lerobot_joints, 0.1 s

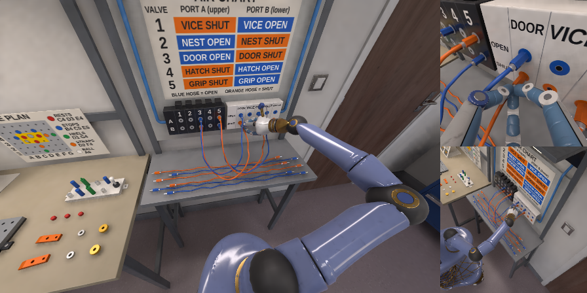R joints -95 -66 -83 101 -30 32 84, 621 -95 206, 72 55 -41, 33 -80 -50, 0, tips 0 -7 147, 7 4 147, -8 4 148. Torso joints 424. Base. Head -10 41. Camera 23 136 617, 74 -13 -66, -18 -98 0
{"j1.pos": -94.9, "j2.pos": -65.9, "j3.pos": -83.2, "j4.pos": 101.1, "j5.pos": -29.9, "j6.pos": 32.2, "j7.pos": 84.5, "grip.pos": 0, "thumb_x.pos": 0.0, "thumb_y.pos": -7.3, "thumb_z.pos": 147.0, "index_x.pos": 6.9, "index_y.pos": 4.4, "index_z.pos": 146.6, "middle_x.pos": -8.1, "middle_y.pos": 3.8, "middle_z.pos": 147.7, "t1.pos": 424.0, "forward.pos": 0.0, "left.pos": 0.0, "turn_left.pos": 0.0, "pan.pos": -10.1, "tilt.pos": 41.1}

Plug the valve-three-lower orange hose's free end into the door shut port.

{"j1.pos": -94.6, "j2.pos": -65.5, "j3.pos": -83.2, "j4.pos": 101.9, "j5.pos": -29.9, "j6.pos": 31.6, "j7.pos": 84.8, "grip.pos": 0, "thumb_x.pos": 0.0, "thumb_y.pos": 4.5, "thumb_z.pos": 140.8, "index_x.pos": 6.4, "index_y.pos": 3.1, "index_z.pos": 146.2, "middle_x.pos": 8.2, "middle_y.pos": -4.9, "middle_z.pos": 137.8, "t1.pos": 423.9, "forward.pos": 0.1, "left.pos": 0.0, "turn_left.pos": 0.0, "pan.pos": -10.1, "tilt.pos": 41.1}
